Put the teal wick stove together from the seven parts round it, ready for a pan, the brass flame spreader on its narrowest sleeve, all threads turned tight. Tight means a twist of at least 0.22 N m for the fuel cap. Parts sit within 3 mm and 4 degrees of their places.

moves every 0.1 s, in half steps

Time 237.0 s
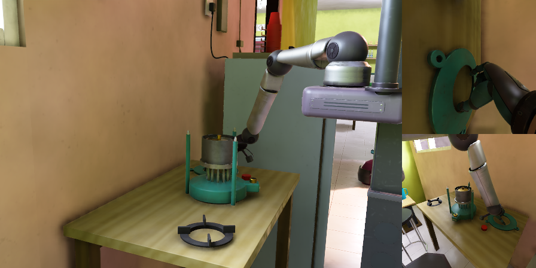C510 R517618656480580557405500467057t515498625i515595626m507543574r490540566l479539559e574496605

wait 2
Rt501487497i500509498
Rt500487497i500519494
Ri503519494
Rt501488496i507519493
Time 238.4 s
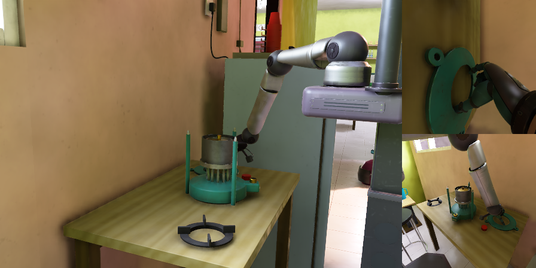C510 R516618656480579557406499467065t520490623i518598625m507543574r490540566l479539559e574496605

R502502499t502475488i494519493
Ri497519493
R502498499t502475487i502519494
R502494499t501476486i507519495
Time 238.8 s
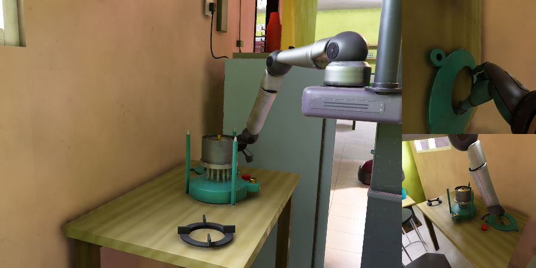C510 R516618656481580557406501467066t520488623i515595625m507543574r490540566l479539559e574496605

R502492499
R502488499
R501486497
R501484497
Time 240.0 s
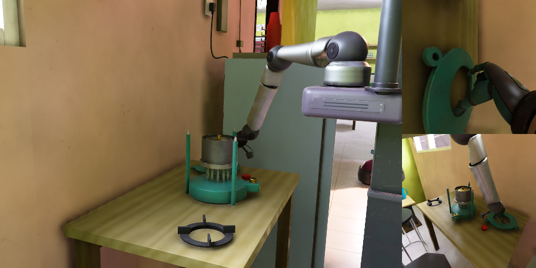C510 R517614656480580557405500467067t522486622i521592626m507543574r490540566l479539559e574492605

R501484497
R501470497
R501458497
R501456497
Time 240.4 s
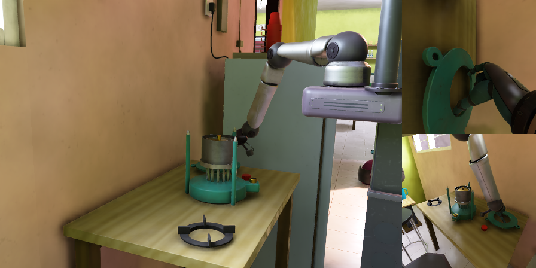C510 R517610656480579557405500467067t522486622i521592626m507543574r490540566l479539559e574488605

R501460497e510464502
R501464497e508472503
R501474497e504478500
R501482497
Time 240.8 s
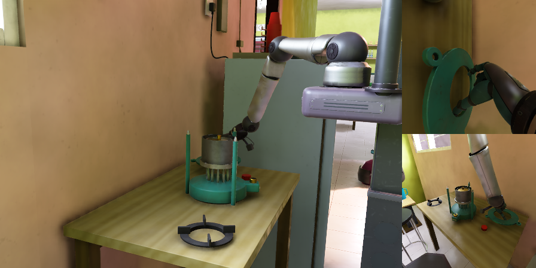C510 R517605656480580557405500467067t522486622i521592626m507543574r490540566l479539559e575483606

hold
hold
hold
R501480497
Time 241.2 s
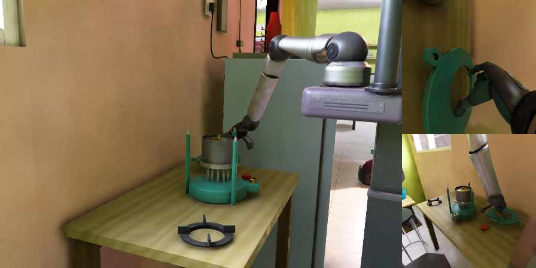C510 R517604656480580557405500467067t522486622i521592626m507543574r490540566l479539559e575482605

R500462496
R499438494
R499422489
R497406484498500501500
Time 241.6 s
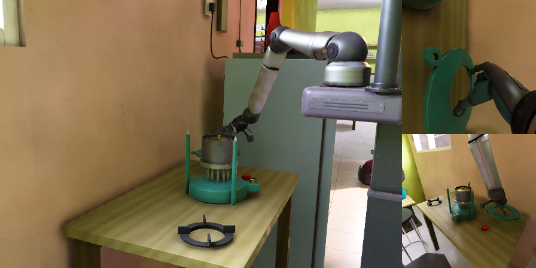C510 R516594655480579557405500467067t522486622i521592626m507543574r490540566l479539559e575474604

R495394476
R492388469
R490388460499500503500e513400467
R488392451
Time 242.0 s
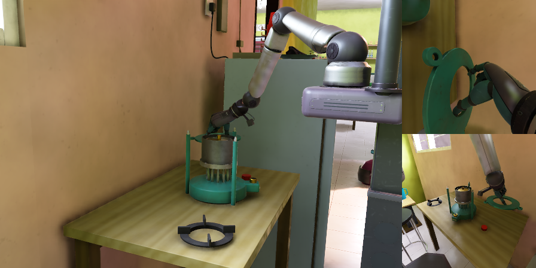C510 R515576650479580557405499467067t522486622i521592626m507543574r490540566l479539559e576457600

R486396442
R484402433
R481410423
R479420415498498501500
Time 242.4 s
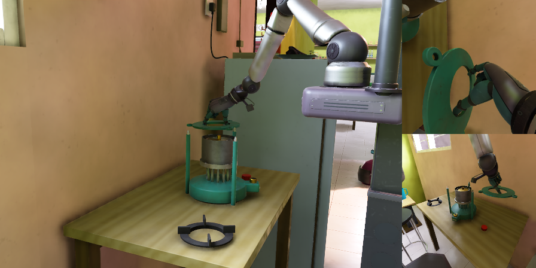C510 R512560639479580557405498467067t522486622i521592626m507543574r490540566l479539559e577442592

R480430407
R479440399499500503500
R478452393
R478462389499500503500
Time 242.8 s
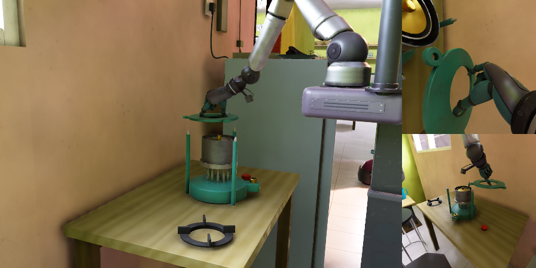C510 R508550622478580556406497467067t522486622i521592626m507543574r490540566l479539559e575430581

R481472385
R485484385
R489492383
R493502382
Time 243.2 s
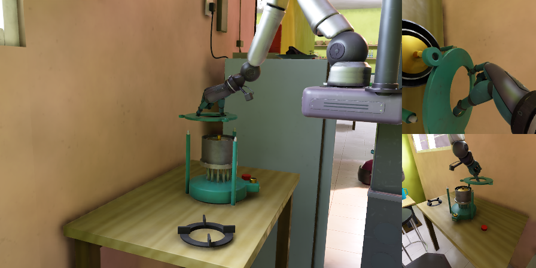C510 R505548603477580556406496467067t522486622i521592626m507543574r490540566l479539559e570424570

R498508384499500503500
R508514390
R518520403
R529520422
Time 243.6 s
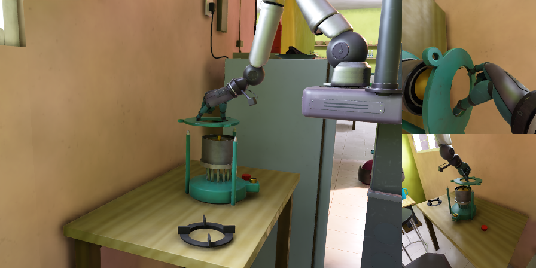C510 R506550585476580556406495467067t522486622i521592626m507543574r490540566l479539559e563422561

R536520441
R536514463
R531508481
R521504492
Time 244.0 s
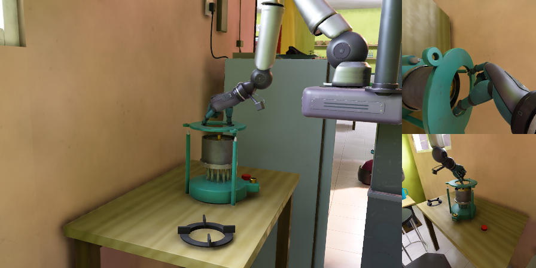C510 R511553579476580556406495467067t522486622i521592626m507543574r490540566l479539559e559424560

R514502498
R508500498
hold
hold
hold
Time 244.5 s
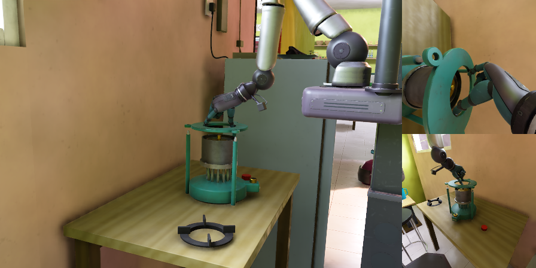C510 R512553578476580555406495467067t522486622i521592626m507543574r490540566l479539559e559424560

hold
hold
R503498501
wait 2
R504508503
R506518504501500502500
R506524504
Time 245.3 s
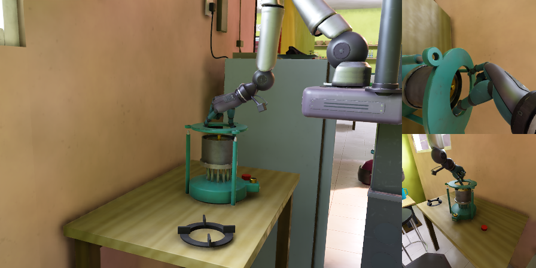C510 R512554579476580555406495467067t522486622i521592626m507543574r490540566l479539559e558425561

R504522503e483526521
R503520501e487522519
R502518499
R504516500
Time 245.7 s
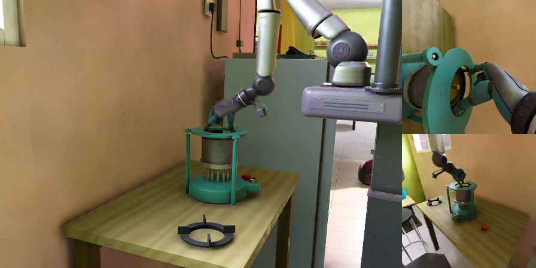C510 R513558579476579556406494467067t522486622i521592626m507543574r490540566l479539559e556429564

R503514501
R503508501
R503506501
hold
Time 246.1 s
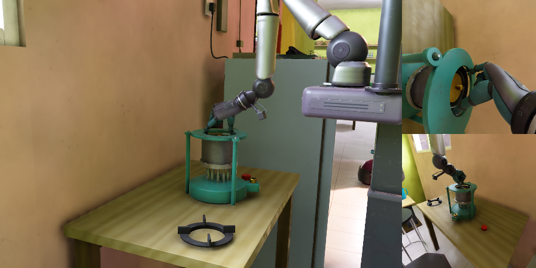C510 R513560579476579556406494467067t522486622i521592626m507543574r490540566l479539559e554431565

hold
hold
R511500504t494509503i494503499
R516498506
Rt494509502
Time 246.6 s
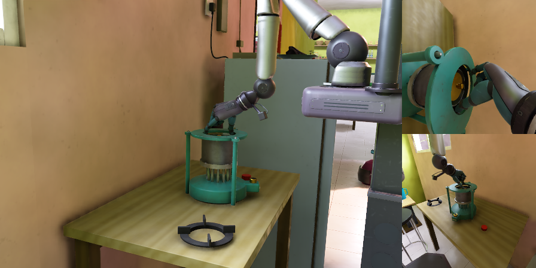C510 R514560579476579556406495467061t516493624i516595625m507543574r490540566l479539559e555431566

R510498502t498505501
hold
Rt500502500
Rt500506501i500492501
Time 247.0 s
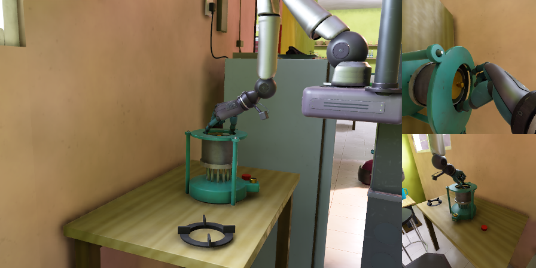C510 R514560580476579556406494467057t515497625i515595625m507543574r490540566l479539559e555431566

Rt500523502i501476501m500500497r500501498l500500498
R503490501t500503500i500496500m500501500r500500501l500500501
R503474501i500503499m500500501r500500501l500500501
R502458495t500491498
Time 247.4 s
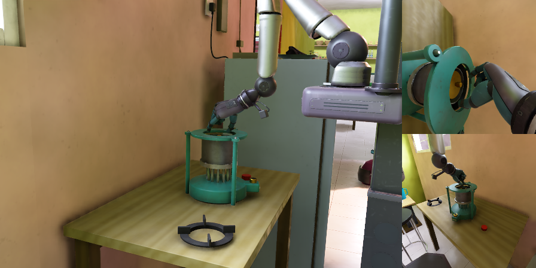C510 R514558580476579556406495467047t515503625i515587626m507543574r490540566l479539560e556430565

R501448484t500498499
R498448463500498500500t500501499
R493456435500496500500t500503500
R489472406499492498500t500506500i500493500m500500499r500500499l500500499
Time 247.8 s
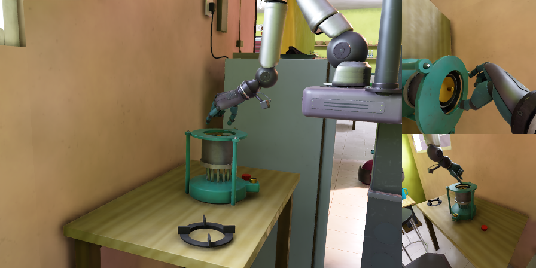C510 R514550573475579555406495466047t515504625i515588625m507543574r490540566l479539560e561422558

R486488383498486496500t500501500i500499500m499500500r500500499l501500500
R485502370498482496500t500508500i500492500m500500499l500500499
R487514365496480495500t500499500i500504500m500501500r500500501l500500501
R487526365496480495500
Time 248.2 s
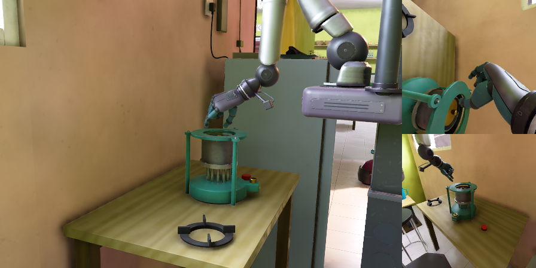C510 R510551551472581551410496457041t515508625i515585626m506544574r490540566l478539559e556420548

R488534366496480495500i500505500m500500501
R487542369498480496500
R487548371498480496500e430552447
R488556373498480496500
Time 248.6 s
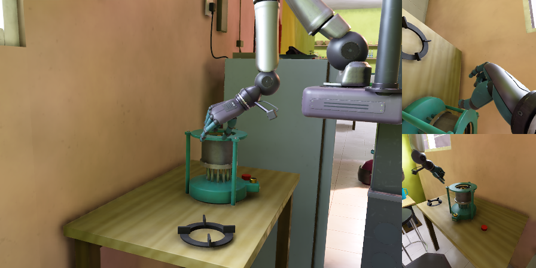C510 R508558528468582547416498446045t515506625i515588626m506544575r490540567l478539560e545427538

R488564377497480495500
R489572383496480495500
R489578388496480495500
R491588396496480495500
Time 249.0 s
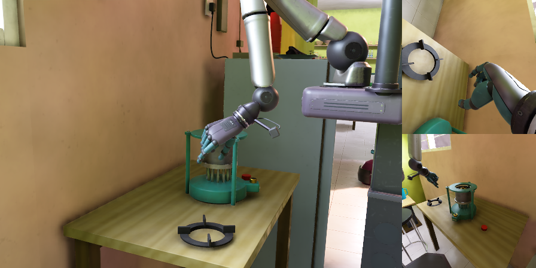C510 R505571508466584542422499437045t515506625i515588626m506543575r490540567l478539560e534439528

R489596403496478497500
R493606415496478497500
R494614427496480497500e449620467
R497614446497482495500
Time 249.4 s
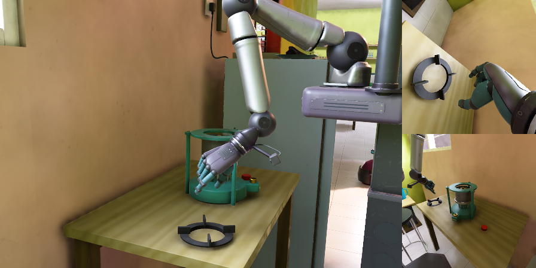C510 R503589494463585536430500428045t515506625i515588626m506543575r490540567l478539560e524457520

R498608463498484496500
R500590478496488497500
R504566489497492499500
R503542496
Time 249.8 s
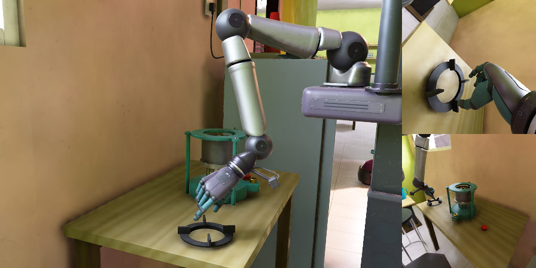C510 R503604490462587533435500424045t515506625i515588626m506543575r490540567l478539560e519473517

R503522501
R500510500
hold
hold
hold
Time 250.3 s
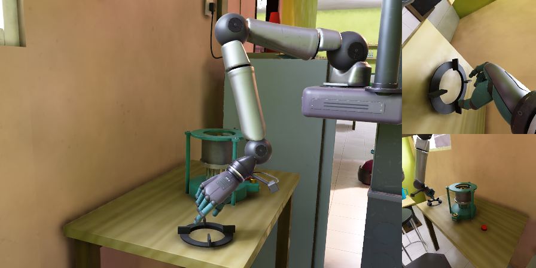C510 R502606490462587532436500424045t515506625i515588626m506543575r490540567l478539560e519477517

R504518500
R504536500
R504550500
R503550501
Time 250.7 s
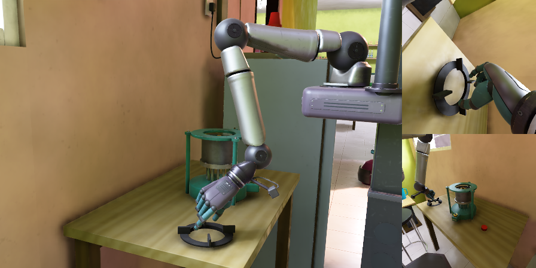C510 R503611490462587532436500424045t515506625i515588626m506543575r490540567l478539560e518481517

R503542501
R503532501
R503520501
R503510501
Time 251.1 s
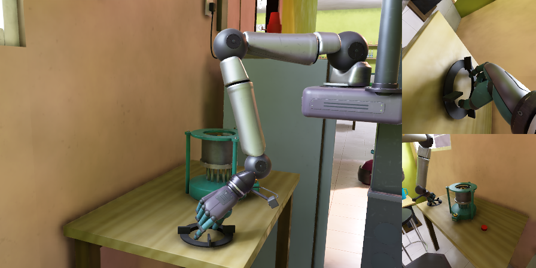C510 R503617490462587532435500424045t515506625i515588626m506543575r490540567l478539560e518488516

R503504501
hold
hold
Rt504485499i500501501
Rt507491501i499520496
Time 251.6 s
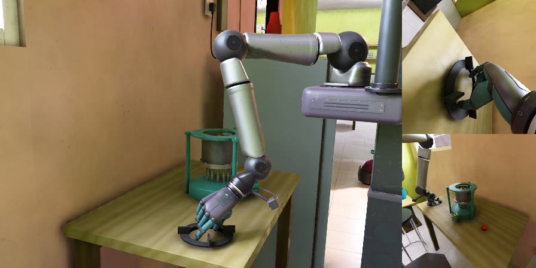C510 R503618490462587532436500424052t516499625i515589626m506543575r490540567l478539560e518488516

Rt510497502i500520496
Rt509501500i501520495
Rt509493497i503520495
Rt507484494i503519494
